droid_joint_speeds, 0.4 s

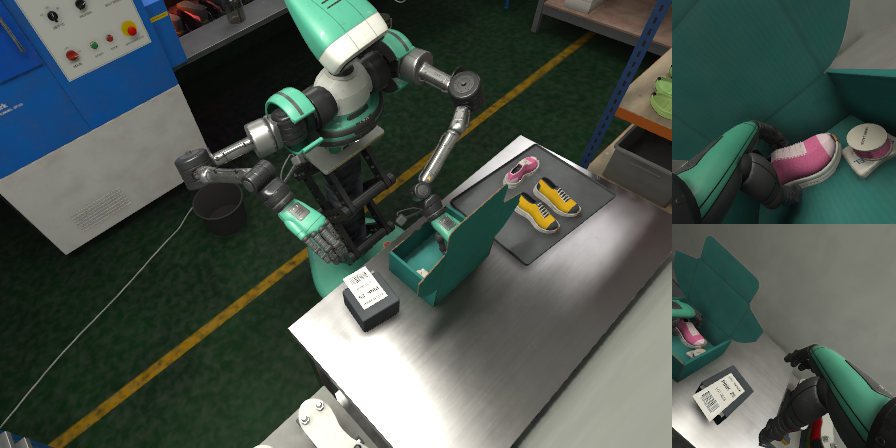R joints 103 104 -71 117 97 -64 5, 421 -420 1203, 25 4 -97, 95 18 25, 96, tips 15 -12 123, 21 106 124, 4 106 125, -13 107 122, -28 104 102. L joints 98 6 -116 87 32 -66 105, 576 -85 942, 35 -2 -94, -94 5 -35, 55, tips 15 -11 124, 24 -82 125, 7 -81 125, -10 -40 63, -22 -39 57. Torso joints 297. Base. Camera 941 -730 2065, -50 34 -79, 66 74 -10

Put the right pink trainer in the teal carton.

[0.00, 0.00, 0.00, 0.00, 0.00, 0.00, 0.00, 0.00, 0.000, 0.000, 0.000, 0.000, 0.000, 0.000, 0.000, 0.000, 0.000, 0.000, 0.000, 0.000, 0.000, 0.000, 0.000, 0.08, 0.04, 0.08, 0.09, 0.09, -0.07, -0.07, 0.43, 0.000, 0.000, 0.000, 0.000, 0.000, 0.000, -0.002, 0.002, 0.001, 0.000, 0.000, 0.006, 0.000, 0.000, 0.000, 0.000, 0.000, 0.000, 0.000]
